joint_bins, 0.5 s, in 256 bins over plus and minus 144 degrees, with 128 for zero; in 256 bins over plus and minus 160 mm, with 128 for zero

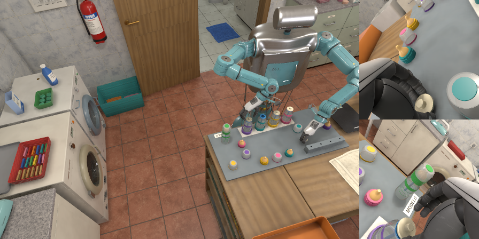R joints 115 40 -113 113 78 -105 146, 461 -273 1021, 0 0 -100, 22 -98 0, 48, tips 15 15 125, 21 78 126, 4 78 126. L joints 81 29 -93 86 66 -43 17, 552 56 887, 0 0 -100, -68 73 0, 32, tips 15 -23 125, 21 -69 125, 4 -70 125. Torso joints 321. Base. Camera 1315 -613 2063, -64 -5 -76, 3 100 -9

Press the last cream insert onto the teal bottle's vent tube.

127 132 127 128 124 130 124 129 128 128 128 128 128 128 128 128 128 132 127 130 133 128 122 133 75 128 128 128 128 128 128 128 128 128 128 128 128 128
